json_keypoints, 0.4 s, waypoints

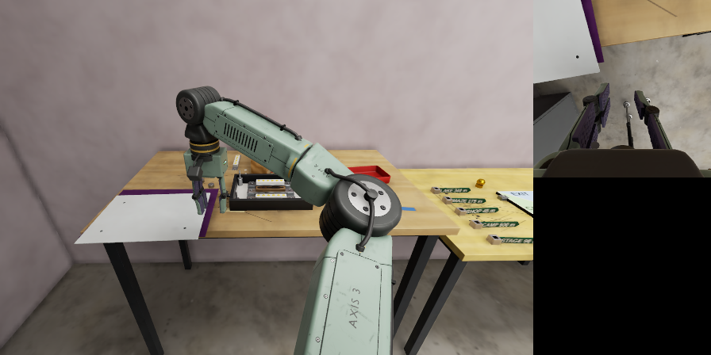R 755 127 160, 0 0 -100, -14 -99 0, 40. Base. Camera 247 -1 514, 88 -1 -48, -1 -100 0
{"arm": {"points": [754.7, 127.1, 279.8, 759.0, 157.1, 159.8, 750.9, 97.6, 159.7]}, "base": [0.0, 0.0, 0.000]}

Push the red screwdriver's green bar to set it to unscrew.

{"arm": {"points": [755.0, 127.3, 279.6, 759.2, 157.2, 159.7, 751.1, 97.8, 159.6]}, "base": [92.6, 17.2, -0.002]}
